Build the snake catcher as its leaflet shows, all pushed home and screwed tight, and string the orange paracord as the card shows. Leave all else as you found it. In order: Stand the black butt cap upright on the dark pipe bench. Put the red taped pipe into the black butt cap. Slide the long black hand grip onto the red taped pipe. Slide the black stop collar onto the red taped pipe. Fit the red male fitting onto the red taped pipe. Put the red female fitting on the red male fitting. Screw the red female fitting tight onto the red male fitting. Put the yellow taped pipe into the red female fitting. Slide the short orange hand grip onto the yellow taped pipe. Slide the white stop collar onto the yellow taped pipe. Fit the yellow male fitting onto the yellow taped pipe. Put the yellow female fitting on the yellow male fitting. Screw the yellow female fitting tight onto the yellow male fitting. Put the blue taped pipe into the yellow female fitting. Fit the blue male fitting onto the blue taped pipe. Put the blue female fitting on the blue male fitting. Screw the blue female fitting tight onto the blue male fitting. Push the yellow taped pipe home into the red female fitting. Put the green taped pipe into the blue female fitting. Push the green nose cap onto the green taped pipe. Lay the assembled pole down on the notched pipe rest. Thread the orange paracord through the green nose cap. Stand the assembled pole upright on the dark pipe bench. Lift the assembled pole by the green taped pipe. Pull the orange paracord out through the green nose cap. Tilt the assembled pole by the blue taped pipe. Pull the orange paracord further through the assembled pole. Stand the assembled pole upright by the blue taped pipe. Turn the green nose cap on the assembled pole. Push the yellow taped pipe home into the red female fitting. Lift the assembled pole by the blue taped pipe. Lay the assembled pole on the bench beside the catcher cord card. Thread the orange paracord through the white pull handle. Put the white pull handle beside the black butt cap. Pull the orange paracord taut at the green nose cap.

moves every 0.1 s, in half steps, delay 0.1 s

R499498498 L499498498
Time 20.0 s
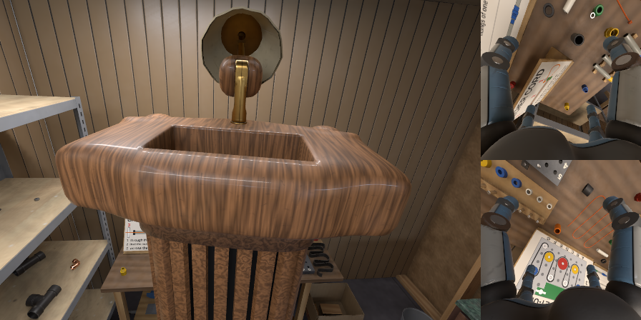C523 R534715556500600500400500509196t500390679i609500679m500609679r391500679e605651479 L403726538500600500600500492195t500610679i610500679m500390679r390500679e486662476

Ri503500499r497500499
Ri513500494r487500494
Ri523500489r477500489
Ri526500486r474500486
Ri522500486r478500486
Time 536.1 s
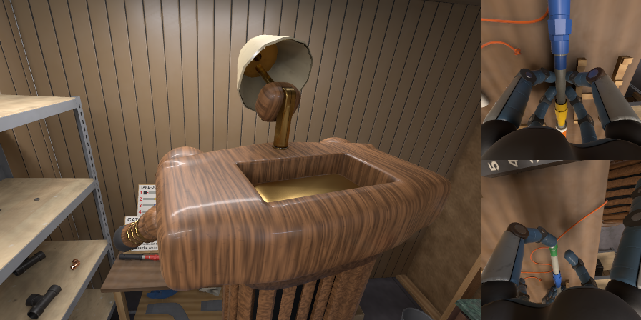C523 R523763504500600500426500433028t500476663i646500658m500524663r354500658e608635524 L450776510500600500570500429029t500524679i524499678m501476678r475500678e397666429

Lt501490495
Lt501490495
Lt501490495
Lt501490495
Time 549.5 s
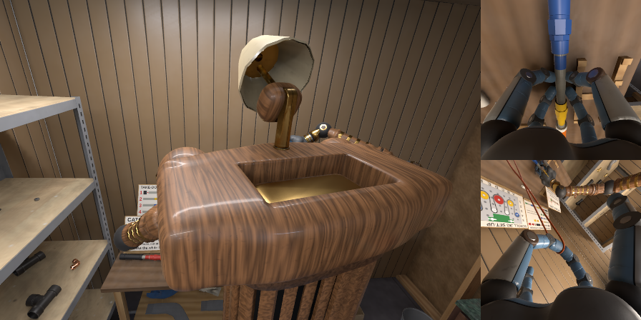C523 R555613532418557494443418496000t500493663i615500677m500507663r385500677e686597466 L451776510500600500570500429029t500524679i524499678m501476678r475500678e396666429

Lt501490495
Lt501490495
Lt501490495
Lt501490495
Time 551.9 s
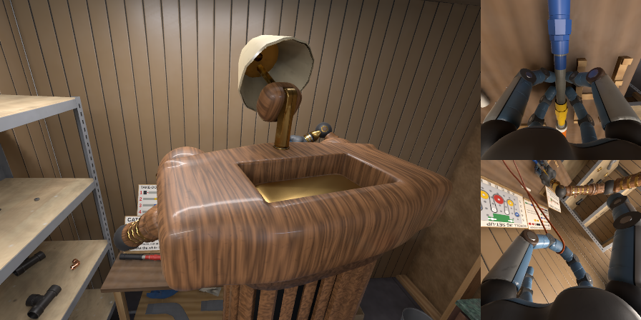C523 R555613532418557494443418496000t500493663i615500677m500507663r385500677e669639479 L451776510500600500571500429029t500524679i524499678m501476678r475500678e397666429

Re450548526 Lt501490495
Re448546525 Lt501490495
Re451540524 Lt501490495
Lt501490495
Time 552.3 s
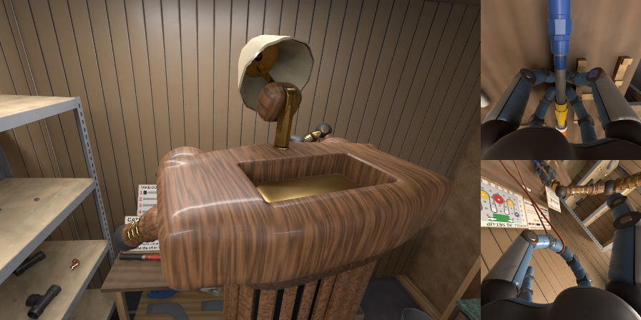C523 R555613532418557494443418496000t500493663i615500677m500507663r385500677e659650483 L451776510500600500571500429029t500524679i524499678m501476678r475500678e397666429

Lt501490495
Lt501490495
Lt501490495
Lt501490495
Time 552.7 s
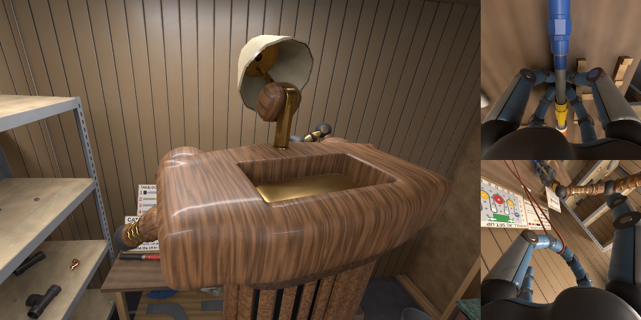C523 R555613532418557494443418496000t500493663i615500677m500507663r385500677e656652485 L451776510500600500570500429029t500524679i524499678m501476678r475500678e397666429

R498498496 Lt501490495
Lt501490495
Lt501490495
Lt501490495
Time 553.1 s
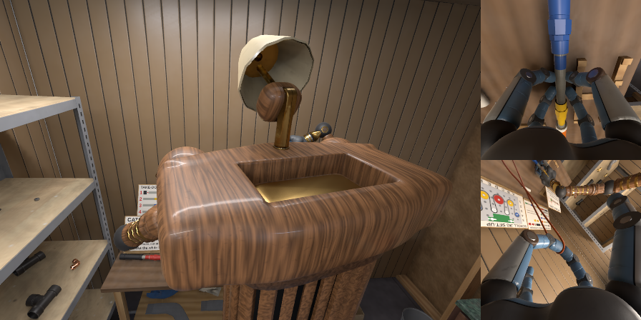C523 R555613532418557494443418496000t500493663i615500677m500507663r385500677e656652485 L451776510500600500570500429029t500524679i524499678m501476678r475500678e397666429

Lt501490495
Lt501490495
Lt501490495
Lt501490495
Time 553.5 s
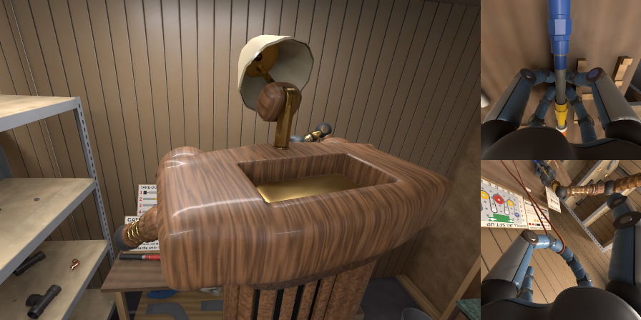C523 R555613532418557494443418496000t500493663i615500677m500507663r385500677e656652485 L451776510500600500570500429029t500524679i524499678m501476678r475500678e397666429

Lt501490495
Lt501490495
Lt501490495
Lt501490495
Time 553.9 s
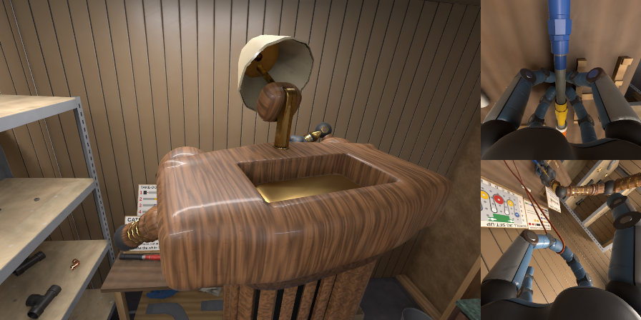C523 R555613532418557494443418496000t500493663i615500677m500507663r385500677e656652485 L451776510500600500570500429029t500524679i524499678m501476678r475500678e397666429

Lt501490495
R498496496 Lt501490495
R501488497 Lt501490495
R504480498 Lt501490495
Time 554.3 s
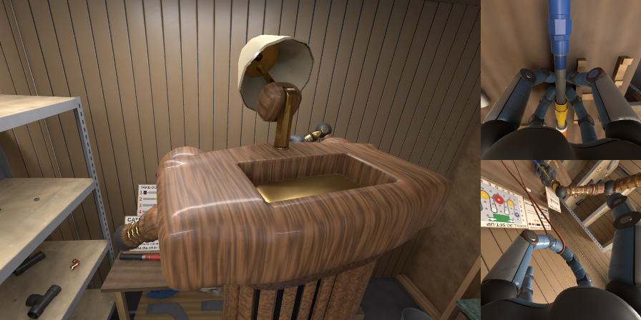C523 R555612532418557494443418496000t500493663i615500677m500507663r385500677e656651485 L451776510500600500570500429029t500524679i524499678m501476678r475500678e397666429

R505472498 Lt501490495
R506470499 Lt501490495
R504472500 Lt501490495
R502476499 L498496496t501490495
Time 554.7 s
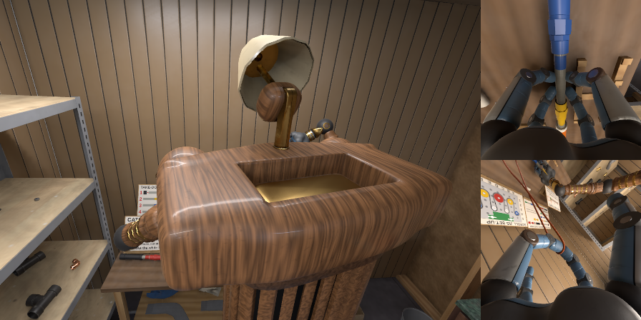C523 R556608532418558494443418496000t500493663i615500677m500507663r385500677e657648487 L451776510500600500570500429029t500524679i524499678m501476678r475500678e397666429

R499482498 L498490496t501490495
R497482499501500502500 L497482497499500498500t501490495
R498472501 L497474499499500494500t501490495
R497460503499500503500 L496464500500500491500t501490495r513494493
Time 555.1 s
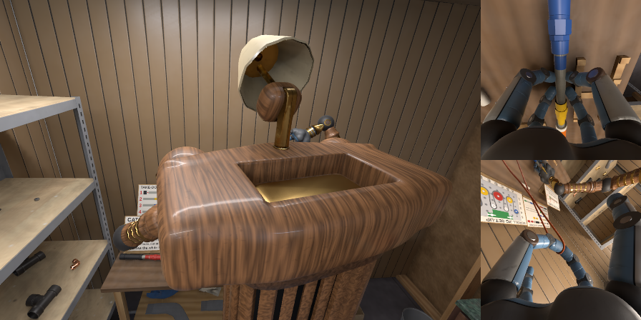C523 R557603533418557494443418496000t500493663i615500677m500507663r385500677e658645489 L450774510500600500570500429029t500524679i524499678m501476678r475500678e396665429

R498448505500500504500 L497454503501500488500t501490495
R497438508500498504500 L501442508501498487500t501490495
R497428508500498504500e499442533 L508434514500496485500t501490495
R498420510500500504500e502440530 L518428516501496482500t501490495
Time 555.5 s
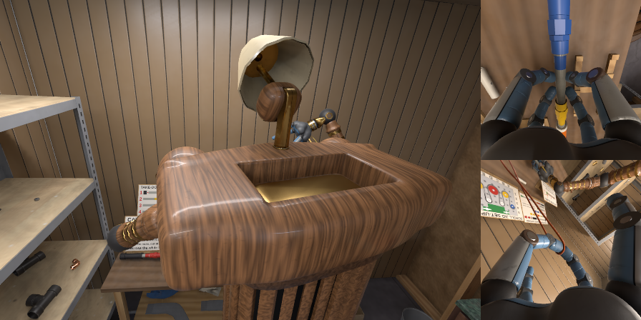C523 R557592535417555493445417496000t500493663i615500677m500507663r385500677e658637494 L451764511509600500571494430029t500524679i524499678m501476678r475500678e392663425

R498410510501500506500e495434533 L531420515500496480500t501490495e489486505
R496404511501500506500e491432535 L542414512502496479500t501490495e492488506
R497402512499500507500e489430534 L553414507501498478500t501490495e498492505
R496404511499500507500e487434530 L562416501501500478500t501490495e501496508
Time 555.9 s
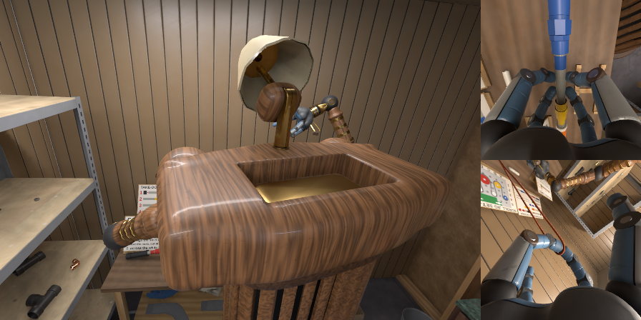C523 R556573539415552493448415496000t500493663i615500677m500507663r385500677e658622501 L458747515523597502571484432029t500524679i524499678m501476678r475500678e389660425

R496408511501500508500e485438526 L570420500501502478500t501490495e507502510
R498412510501500508500e485442524 L572422501501500478500t501490495e511504515
R498416510499500507500e484444523 L575426502502500479500t501490495e515504519
R497418508500500509500e481448522 L578428503502500479500t501490495e519506522
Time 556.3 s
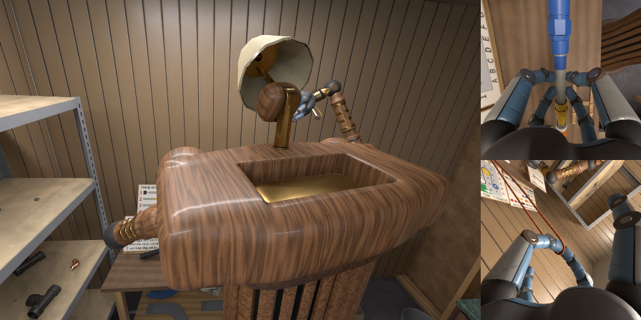C523 R556553542413548492452412496000t500493663i615500677m500507663r385500677e656606507 L474729515539592502568473432029t500524679i524499678m501476678r475500678e390660426

R496422506500500509500e481450517 L581430501500500480500t501490495e522508525
R495424504500500509500e481450517 L581432501502500479500t501490495e522510525
R495424502501500508500e481450515 L581434501502500479500t501490495e525510526
R491424500501500506500e478450514 L581434501501500478500t501490495e529512526
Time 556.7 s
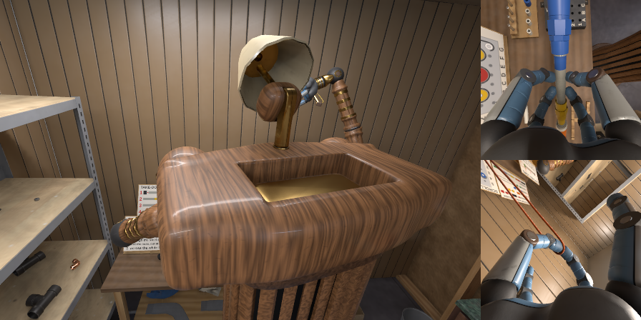C523 R556535544410543491457410496000t500493663i615500677m500507663r385500677e653594510 L493714516552585503563464431029t500524679i524499678m501476678r475500678e394662431

R481424496499500507500e474450516 L584436502501500478500t501490495e531512526
R470426492499500507500e472452515 L584438502503500477500t501490495e534514527
R461426491501500506500e467450515 L581436501503500477500t501490495e533514525
R452422491501500508500e462446517 L581434501502500475500t501490495e535516524
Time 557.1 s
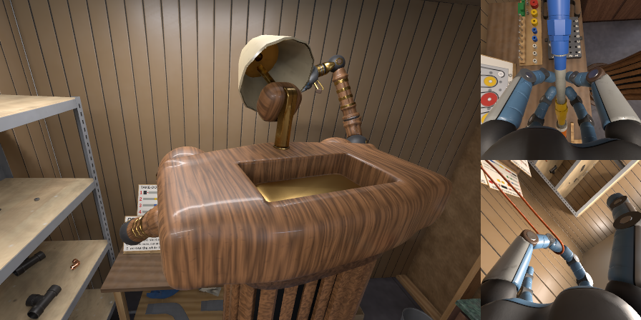C523 R552518545408539490461408497000t500493663i615500677m500507663r385500677e648582513 L512700517565576503556454431029t500524679i524498678m501476678r475500678e400665436

R443418490500500509500e456442515 L581432501503500472500t501490495e537518519
R436418489e450438516 L572430501504500470500t501490495e537524510
R432416489501500506500e445434514 L559430500502500466500t501490495e535530500
R426418487501500506500e443436510 L537434499503500463500t501490495e528536485
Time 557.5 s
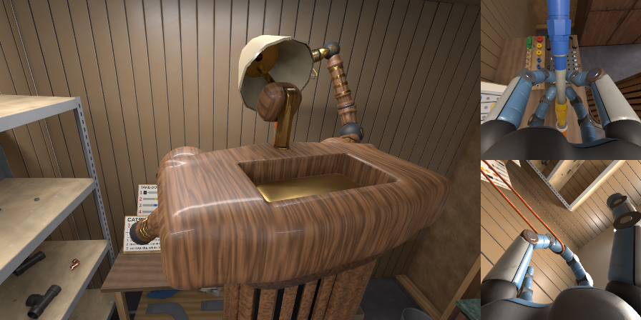C523 R541501544407535490465406497000t500493663i615500677m500507663r385500677e639568516 L531684518579561504546445430029t500524679i524498678m501476678r475500678e408668440

R424424488 L505440496503500463500t501490495e520540467
R420434488500502504500 L468448492502498464500t501490495e512542449
R420448488 L429458492502498464500t501490495e506542436
R420460488500502504500 L406470491503500468500t501490495e504538435
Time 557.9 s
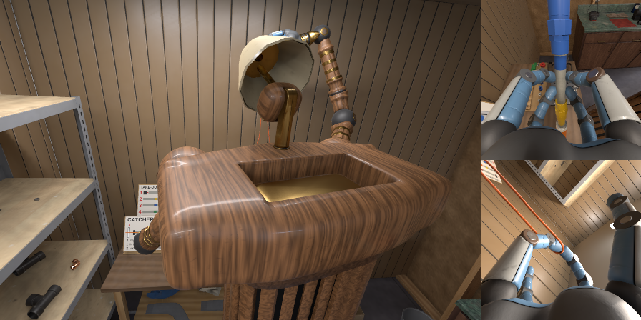C523 R524484543406533489468405497000t500493663i615500677m500507663r385500677e626553517 L533671518592538505530435430029t500524679i524498678m501476678r475500678e412677433

R423470489 L402480491503502472500t501490495e503530444
R428480491 L407486493500502476500t501490495e505522456
R435486492 L416492494499502478500t501490495e505516467
R439490490 L427496493501502482500t501490495e502512475
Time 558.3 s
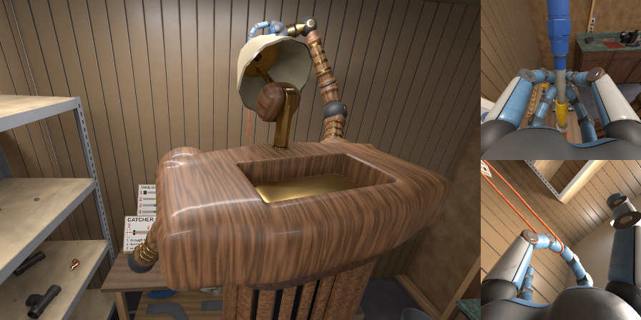C523 R505477541406531489469405497000t500493663i615500677m500507663r385500677e613544518 L510665517599515506514431429029t500524679i524498678m500476678r475500678e413686416

R443494490 L439500492501502487500t501490495e502508484
R449496490 L448500492501502488500t501490495e500504491
R459496492 L460502494500502489500t501490495e500500496
R468498492 L470502496499502494500t501490495
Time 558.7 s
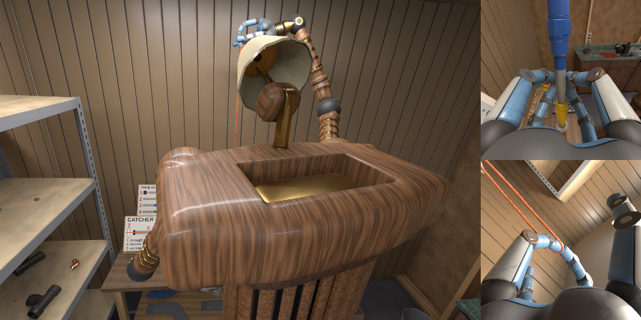C523 R494476541406531489469405497000t500493663i615500677m500507663r385500677e607542518 L498664517600505505507431428028t500524679i524498678m500476678r475500678e414688412

R480500494 L481500497501500497500t501490495
R489500496 L492500497501500497500t501490495r512493494
R498498496 L498500496t501490495
Lt501490495
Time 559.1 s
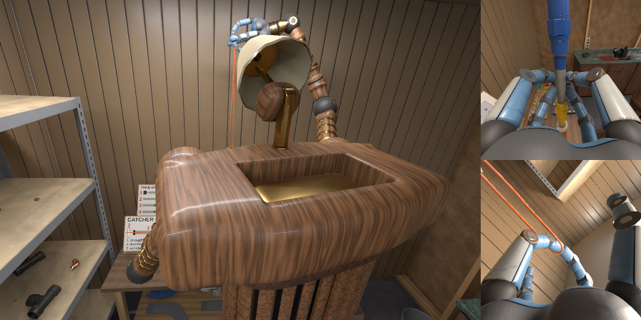C523 R489476540405531490469405497000t500493663i615500677m500507663r385500677e604542519 L493664516600500505504431428028t500524679i524498678m500476678r475500678e415688411

Lt501490495
Lt501490495
Lt501490495
Lt501490495
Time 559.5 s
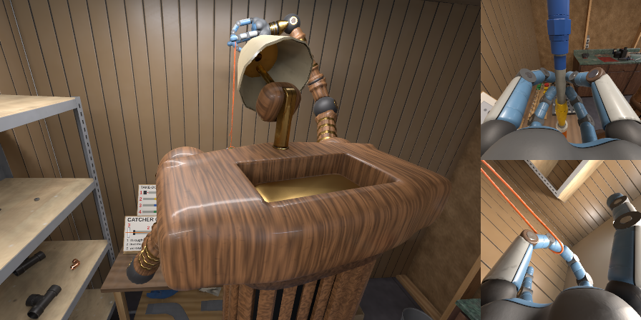C523 R489476540405531490469405497000t500493663i615500677m500507663r385500677e604542519 L493664516600500505504430428028t500524679i524498678m501476678r475500678e415688411

Lt501490495
Lt501490495
Lt501490495
Lt501490495
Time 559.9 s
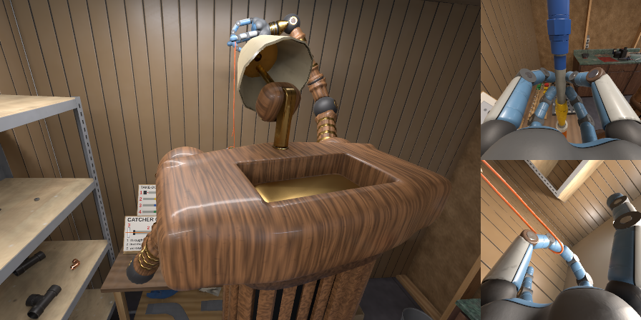C523 R489476540405531490469405497000t500493663i615500677m500507663r385500677e604542519 L493664516600500505504430428028t500524679i524498678m501476678r475500678e415688411

Lt501490495
Lt501490495
Lt501490495
Lt501490495
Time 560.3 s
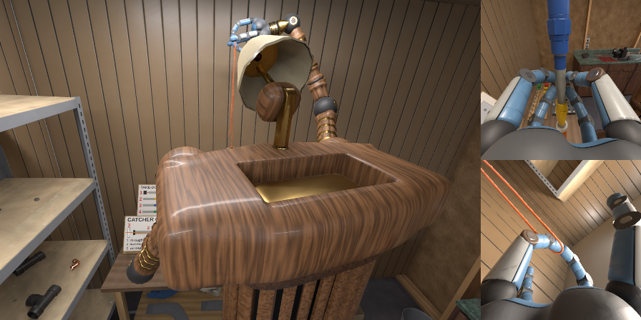C523 R489476540405531490469405497000t500493663i615500677m500507663r385500677e604542519 L493664516600500505504430428028t500524679i524498678m501476678r475500678e415688411

Lt501490495
Lt501490495
Lt501490495
Lt501490495
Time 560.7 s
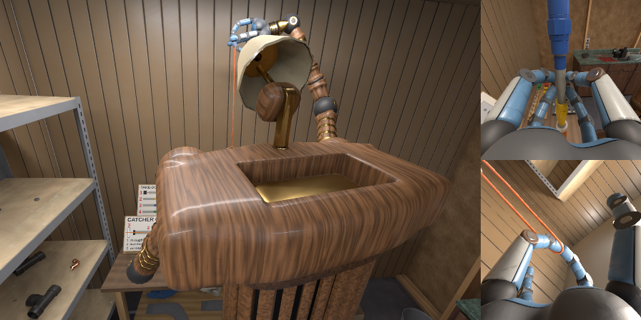C523 R489476540405531490469405497000t500493663i615500677m500507663r385500677e604542519 L493664516600500505504430428028t500524679i524498678m501476678r475500678e415688411

Lt501490495
Lt501490495
Lt501490495
Lt501490495
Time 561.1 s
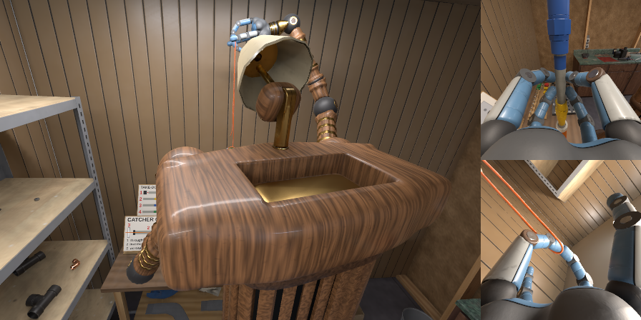C523 R489476540405531490469405497000t500493663i615500677m500507663r385500677e604542519 L493664516600500505504430428028t500524679i524498678m501476678r475500678e415688411

Lt501490495
Lt501490495
Lt501490495
Lt501490495
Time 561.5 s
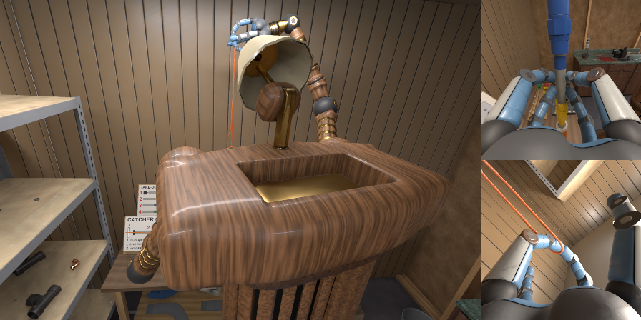C523 R489476540405531490469405497000t500493663i615500677m500507663r385500677e604542519 L493664516600500505504430428028t500524679i524498678m501476678r475500678e415688411

Lt501490495
Lt501490495
Lt501490495
Lt501490495
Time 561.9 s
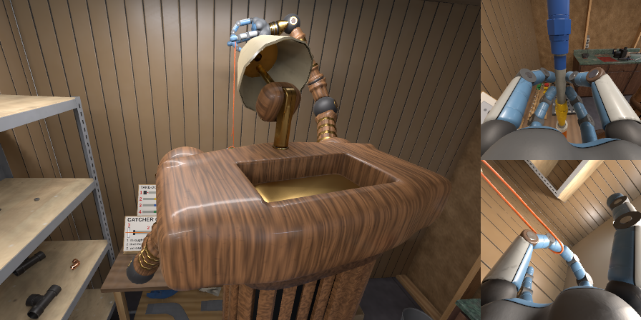C523 R489476540405531490469405497000t500493663i615500677m500507663r385500677e604542519 L493664516600500505504430428028t500524679i524498678m501476678r475500678e415688411

Lt501490495
Lt501490495
Lt501490495
Lt501490495
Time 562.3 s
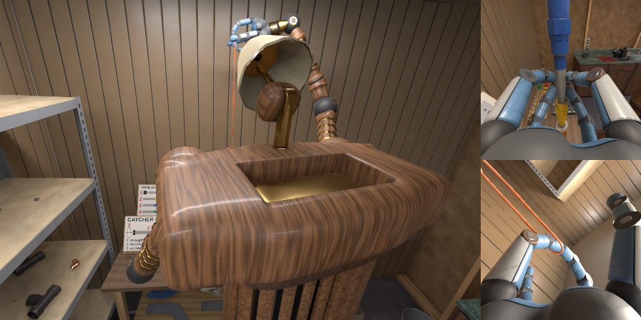C523 R489476540405531490469405497000t500493663i615500677m500507663r385500677e604542519 L493664516600500505504430428028t500524679i524498678m501476678r475500678e415688411

Lt501490495
Lt501490495
Lt501490495
Lt501490495
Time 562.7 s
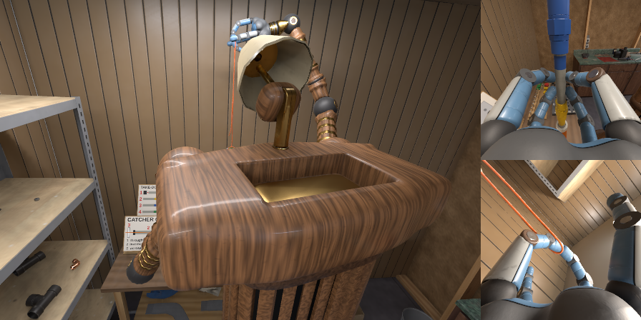C523 R489476540405531490469405497000t500493663i615500677m500507663r385500677e604542519 L493664516600500505504430428028t500524679i524498678m501476678r475500678e415688411

Lt501490495
Lt501490495
Lt501490495
Lt501490495
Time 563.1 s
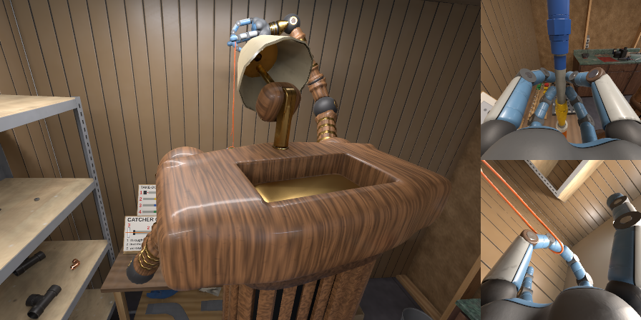C523 R489476540405531490469405497000t500493663i615500677m500507663r385500677e604542519 L493664516600500505504430428028t500524679i524498678m501476678r475500678e415688411

Lt501490495
Lt501490495
Lt501490495
Lt501490495
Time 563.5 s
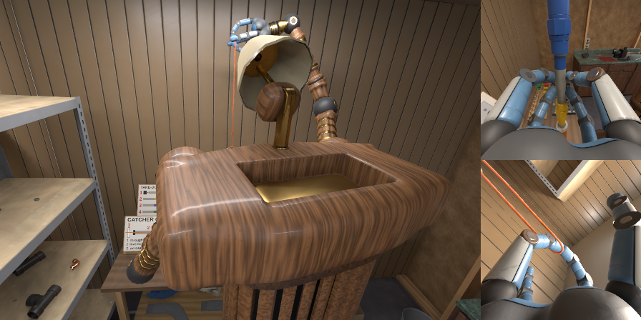C523 R489476540405531490469405497000t500493663i615500677m500507663r385500677e604542519 L493664516600500505504430428028t500524679i524498678m501476678r475500678e415688411

Lt501490495
Lt501490495
Lt501490495
Lt501490495
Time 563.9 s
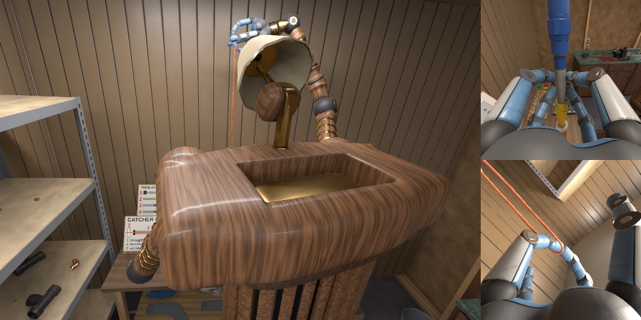C523 R489476540405531490469405497000t500493663i615500677m500507663r385500677e604542519 L493664516600500505504430428028t500524679i524498678m501476678r475500678e415688411

Lt501494497i492504496m496508496r507496496
Lt500499500i499501500m499501500r501499500
Lt500501500i501500500m500499500r499500500
Lt500501500i502501500m499498500r499500500
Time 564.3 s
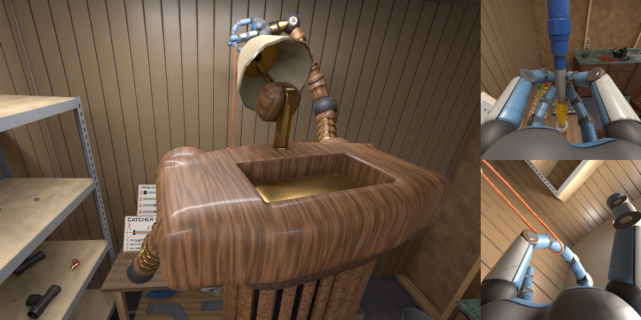C523 R489476540405531490469405497000t500493663i615500677m500507663r385500677e604542519 L493664516600500505504430428029t500524679i525498678m501476678r475500678e415688411

Lt500502499i502501499m499498499r498499499
Lt500502500i502501500m499497500r497499500
Lt500508500i508501500m499492500r491499500
Lt500515499i515502500m499486500r485499500
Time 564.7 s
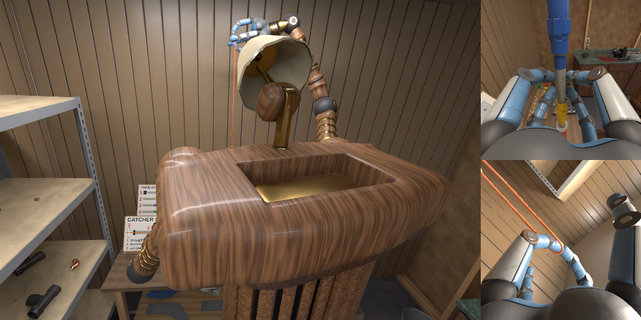C523 R489476540405531490469405497000t500493663i615500677m500507663r385500677e604542519 L493664516600500505504430428034t500527679i527498678m501473678r472501678e415688411

Lt500517499i517502500m499483500r482500500
Lt500514500i515501501m500485501r485500501
Lr492500501
hold
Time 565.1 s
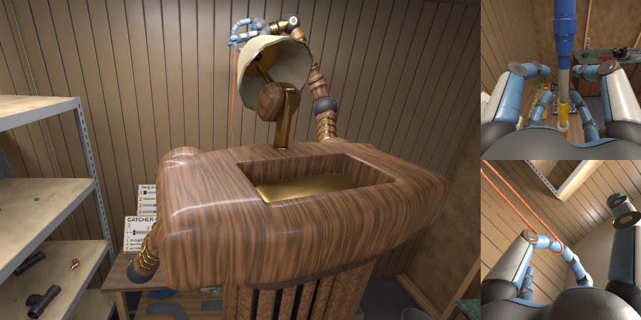C523 R489476540405531490469405497000t500493663i615500677m500507663r385500677e604542519 L493664516600500505504430428068t500544678i543500679m500457679r455500678e415688411

Li502500500m500498500
hold
hold
hold
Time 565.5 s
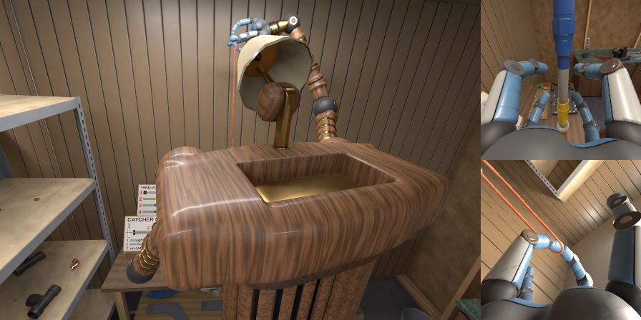C523 R489476540405531490469405497000t500493663i615500677m500507663r385500677e604542519 L493664516600500505504430428076t500547679i548500679m500452679r453500679e415688411

L498498496
hold
L499494498
L501484497
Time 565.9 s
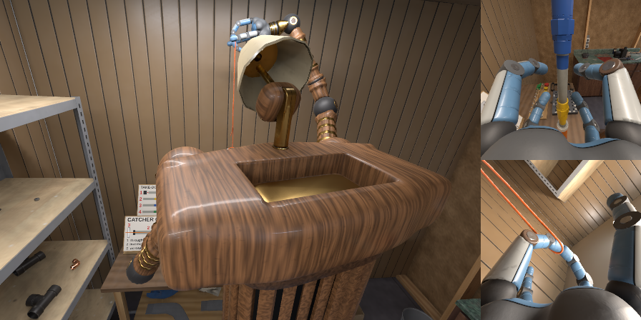C523 R489476540405531490469405497000t500493663i615500677m500507663r385500677e604542519 L493664516600500505504430428076t500547679i548500679m500452679r453500679e414688411

L502474495
L502466495
L501456497
L499442498e474478520
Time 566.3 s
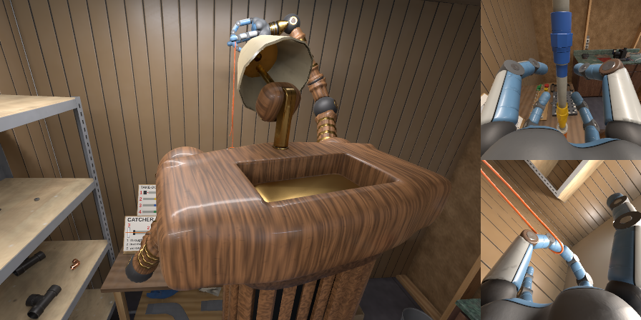C523 R489476540405531490469405497000t500493663i615500677m500507663r385500677e604542519 L493659516600501505504430428076t500547679i548500679m500452679r453500679e413687412

L498430496
L500424496
L500424496499500498500
L501424497
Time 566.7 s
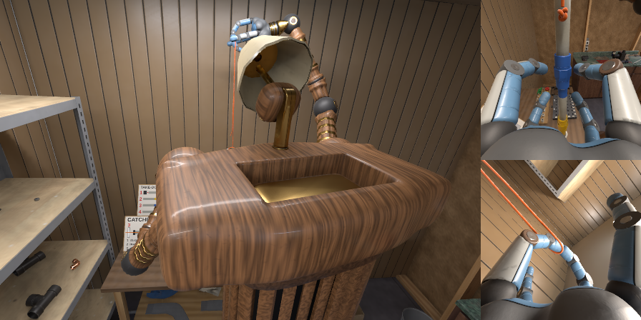C523 R489476540405531490469405497000t500493663i615500677m500507663r385500677e604542519 L493645516600501505504430428076t500547679i548500679m500452679r453500679e408682416

L501422497e471464528
L501422497499500498500
L500424496
L500426496
